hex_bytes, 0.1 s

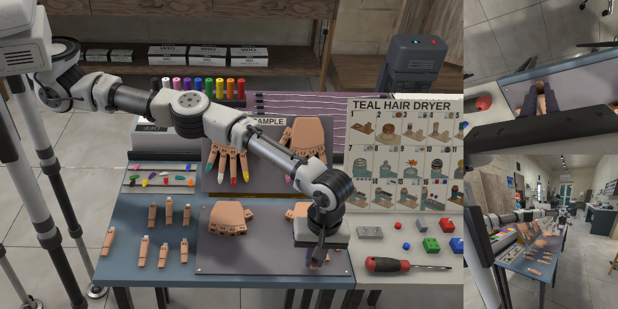R 198 763 549, -1 100 0, -100 -1 3, 15. Base. Camera 1665, 1 64 77, 100 -2 0

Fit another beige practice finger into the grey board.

7FA7F38148087F581CFFE800800800
